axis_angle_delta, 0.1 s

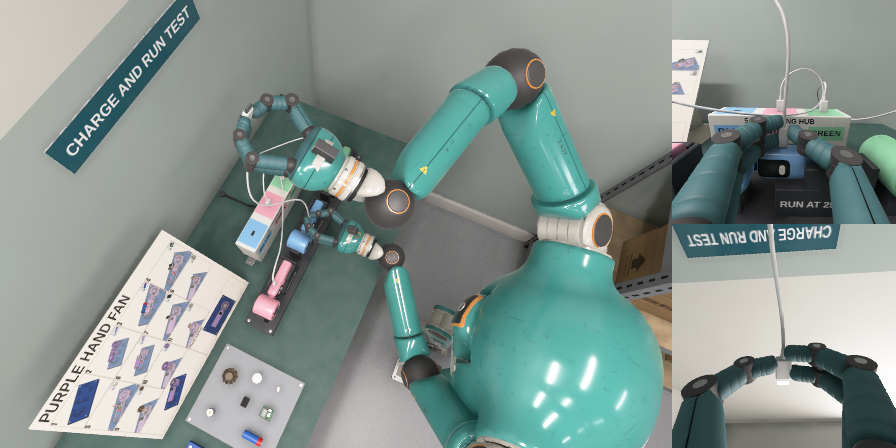R 623 -30 607, 95 0 31, -1 100 0, 8, tips 0 -15 129, 12 8 130, -12 12 130. L 588 -96 108, 100 2 7, 2 -100 -3, 3, tips 0 11 145, 12 -8 146, -12 -10 147. Base. Camera 381 189 1012, 15 -31 -94, -90 -44 1

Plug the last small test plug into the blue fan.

right position: 0.2 0.0 -0.1; rotation: 0.10 1.00 0.00 0.1; gripper: 0.0; thumb: 0.0 0.9 -0.5; index: 0.0 -0.6 -0.3; middle: 0.0 -0.8 -0.4
left position: 0.0 0.1 -0.9; rotation: -0.02 0.99 0.13 1.6; gripper: 0.0; thumb: 0.0 -2.5 -1.4; index: 0.0 1.8 -0.9; middle: 0.0 2.1 -1.1
base: 0.0 0.0 0.0
